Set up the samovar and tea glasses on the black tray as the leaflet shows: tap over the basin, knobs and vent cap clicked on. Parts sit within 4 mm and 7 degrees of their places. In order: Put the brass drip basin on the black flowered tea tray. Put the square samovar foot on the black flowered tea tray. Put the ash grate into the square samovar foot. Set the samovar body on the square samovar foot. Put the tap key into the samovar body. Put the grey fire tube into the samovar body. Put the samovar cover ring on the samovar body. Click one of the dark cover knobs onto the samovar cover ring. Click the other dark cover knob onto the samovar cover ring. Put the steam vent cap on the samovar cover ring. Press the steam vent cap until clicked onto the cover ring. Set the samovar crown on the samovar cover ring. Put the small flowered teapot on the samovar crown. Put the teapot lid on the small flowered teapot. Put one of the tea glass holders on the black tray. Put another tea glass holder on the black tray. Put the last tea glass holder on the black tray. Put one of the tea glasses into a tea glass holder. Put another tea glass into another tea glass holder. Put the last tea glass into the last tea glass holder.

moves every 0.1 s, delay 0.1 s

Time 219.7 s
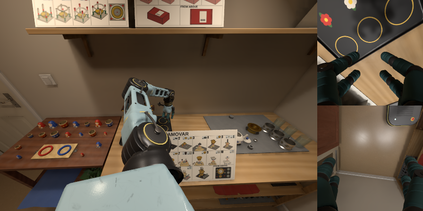C536 R595561124500600500479500598112t519434631i519566631m481566631r481434631e520516113 L520643402506600496555500584034t519525631i519475631m481474631r481526631e475554350 E578536

B525500486
B533499482
B541499478
B547499474
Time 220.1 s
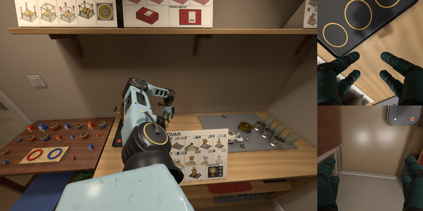C536 R595561124500600500479500598112t519434631i519566631m481566631r481434631e521516113 L520643402506600496555500584034t519525631i519475631m481474631r481526631e476554350 E578536

B552499472
B556499470
B559498468
B560498467
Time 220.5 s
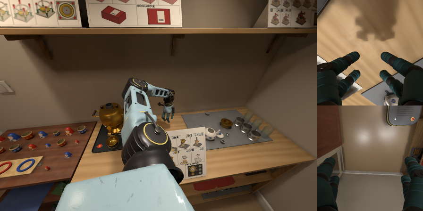C536 R595561124500600500479500598112t519434631i519566631m481566631r481434631e520516112 L520643402506600496555500584034t519525631i519475631m481474631r481526631e475554350 E578536

B561498467
B560498468
B557498469
B552499471
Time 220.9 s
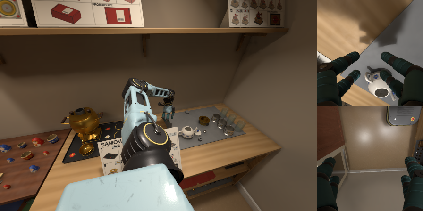C536 R595561124500600500479500598112t519434631i519566631m481566631r481434631e521516113 L519643402505600496555501584034t519525631i519475631m481474631r481526631e479554351 E578536

B547499474
B542499477
B535499481
L499499499 B527500486
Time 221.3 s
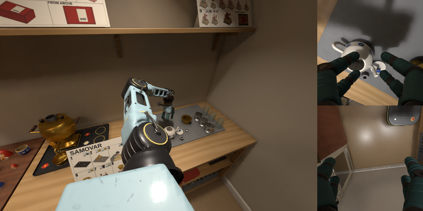C536 R594561124500600500479500598112t519434631i519566631m481566631r481434631e520516112 L519643402505600496555501584034t519525631i519475631m481474631r481526631e477554350 E578536

B519500490
B510500494
hold
hold
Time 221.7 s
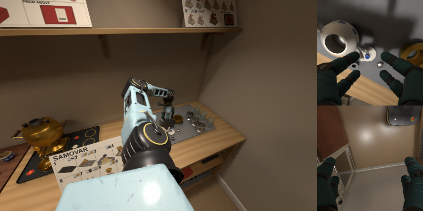C536 R594561124500600500479500598112t519434631i519566631m481566631r481434631e518516112 L519643402505600496555501584034t519525631i519475631m481474631r481526631e473554350 E578536

hold
hold
hold
hold
